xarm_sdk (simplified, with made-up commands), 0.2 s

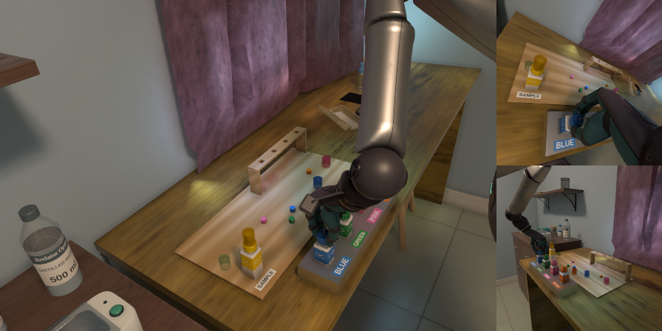R 403 137 102, 0 0 -100, 86 -51 0, 20, tips 14 28 124, 24 62 126, 7 63 125, -10 42 56, -22 42 51. Base. Camera 157 647 635, 54 -65 -54, -81 -59 -9
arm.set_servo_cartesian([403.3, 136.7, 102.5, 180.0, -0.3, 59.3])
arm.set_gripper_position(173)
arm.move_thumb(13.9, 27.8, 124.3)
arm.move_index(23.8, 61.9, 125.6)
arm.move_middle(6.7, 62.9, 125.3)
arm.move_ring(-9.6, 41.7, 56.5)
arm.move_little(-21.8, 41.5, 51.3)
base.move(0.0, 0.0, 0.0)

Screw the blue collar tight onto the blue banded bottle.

arm.set_servo_cartesian([402.1, 137.4, 102.1, 179.9, 0.2, 25.4])
arm.set_gripper_position(45)
arm.move_thumb(16.7, 43.7, 120.3)
arm.move_index(22.3, 53.8, 123.0)
arm.move_middle(6.3, 56.1, 122.5)
arm.move_ring(-10.6, 42.2, 56.2)
arm.move_little(-21.4, 41.3, 51.4)
base.move(0.1, 0.0, 0.0)
